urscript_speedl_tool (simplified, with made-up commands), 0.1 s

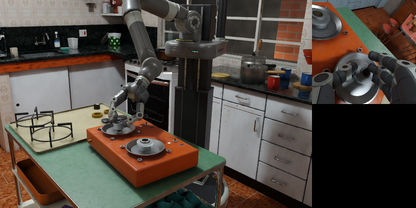R -136 414 1088, -42 62 -66, -89 -41 19, 22, tips 0 -27 175, 30 18 176, 0 19 176, -30 28 179. Base. Camera 545, 0 31 95, 100 -1 0

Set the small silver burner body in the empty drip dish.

speedl(in_tool([-0.026, -0.016, 0.013, 0.00, 0.00, 0.00]), a=5)
rq_move(243)
set_thumb([0.000, 0.000, 0.000])
set_index([0.000, 0.000, 0.000])
set_middle([0.000, 0.000, 0.000])
set_ring([0.000, 0.000, 0.000])
set_base([0.000, 0.000, 0.00])
